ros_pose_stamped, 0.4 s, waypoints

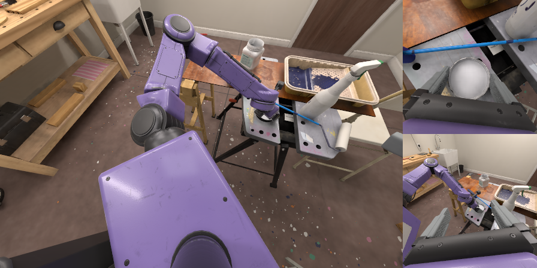R 418 -23 1126, 17 90 -39, 98 -13 13, 94. L 545 246 776, 58 7 -81, 11 -99 0, 91. Camera 81 56 1297, 22 40 -89, 87 -49 0
right_pose: {position: {x: 0.4183, y: -0.0228, z: 1.1261}, orientation: {x: -0.603, y: -0.577, z: -0.449, w: 0.319}}
right_gripper: {position: 0.0940}
left_pose: {position: {x: 0.5450, y: 0.2461, z: 0.7756}, orientation: {x: -0.950, y: -0.054, z: -0.306, w: 0.017}}
left_gripper: {position: 0.0913}

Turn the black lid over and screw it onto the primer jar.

right_pose: {position: {x: 0.4212, y: -0.0023, z: 1.1143}, orientation: {x: -0.569, y: -0.615, z: -0.463, w: 0.289}}
left_pose: {position: {x: 0.5447, y: 0.2464, z: 0.7909}, orientation: {x: -0.950, y: -0.059, z: -0.307, w: 0.018}}
left_gripper: {position: 0.0812}
